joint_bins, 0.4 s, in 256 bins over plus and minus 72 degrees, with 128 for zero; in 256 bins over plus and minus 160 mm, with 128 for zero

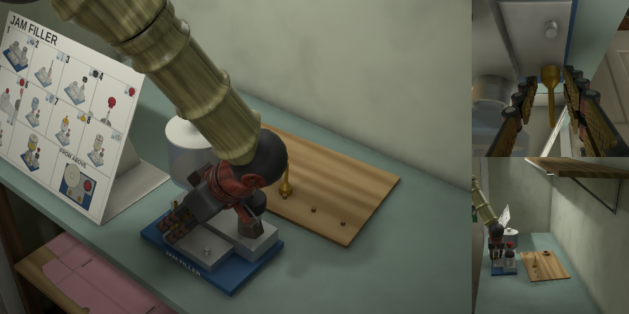R joints 13 49 35 63 -144 -60 32, 620 4 69, -19 57 -80, -95 -32 0, 36. Torso joints 404. Camera 282 -686 810, 44 66 -62, 83 -55 0

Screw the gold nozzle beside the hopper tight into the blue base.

128 128 128 128 128 128 128 37 128
